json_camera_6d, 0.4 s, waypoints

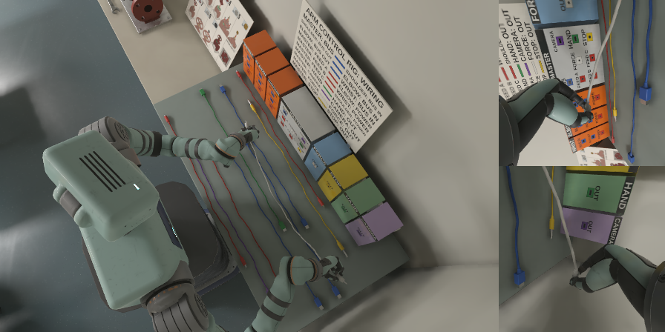R 284 350 1045, 56 70 44, 68 -70 24, 2, tips 14 29 105, 14 49 106, 5 38 53. L -7 -140 1208, -14 -50 85, -98 17 -6, 2, tips 13 -29 104, 14 -49 105, 5 -38 53. Base. Camera 2058, 1 -32 -95
{"right": {"position": [0.284, 0.350, 1.045], "rotation": [-0.472, -0.168, 0.865, 0.679, -0.696, 0.235], "gripper": 0.002, "thumb": [0.014, 0.029, 0.105], "index": [0.014, 0.049, 0.106], "middle": [0.005, 0.038, 0.053]}, "left": {"position": [-0.007, -0.140, 1.208], "rotation": [0.116, 0.846, 0.521, -0.983, 0.173, -0.062], "gripper": 0.002, "thumb": [0.013, -0.029, 0.104], "index": [0.014, -0.049, 0.105], "middle": [0.005, -0.038, 0.053]}, "base": [0.000, 0.000, 0.000]}

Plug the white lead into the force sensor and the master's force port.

{"right": {"position": [0.284, 0.350, 1.045], "rotation": [-0.472, -0.168, 0.865, 0.679, -0.696, 0.235], "gripper": 0.000, "thumb": [0.016, 0.041, 0.101], "index": [0.016, 0.038, 0.102], "middle": [0.005, 0.038, 0.053]}, "left": {"position": [-0.007, -0.139, 1.208], "rotation": [0.116, 0.846, 0.521, -0.983, 0.173, -0.062], "gripper": 0.000, "thumb": [0.014, -0.039, 0.100], "index": [0.015, -0.038, 0.102], "middle": [0.005, -0.038, 0.053]}, "base": [0.000, 0.000, 0.000]}
